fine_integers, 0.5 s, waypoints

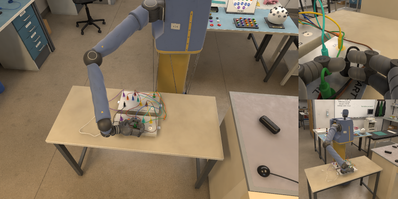R 737 -289 62, -38 86 -34, 91 40 -1, 3, tips 0 -16 159, 15 8 160, -15 11 160. Base. Camera 1490 -229 1249, -64 -1 -77, -1 100 0
73689,-28852,6221,-10935,-16728,-7569,300,0,-1619,15880,1517,768,15997,-1517,1094,16024,0,0,0

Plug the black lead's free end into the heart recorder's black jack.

73768,-28900,6302,-10920,-16662,-7660,1892,0,-2152,15826,1517,1896,16010,-1517,2137,15994,-1,0,1
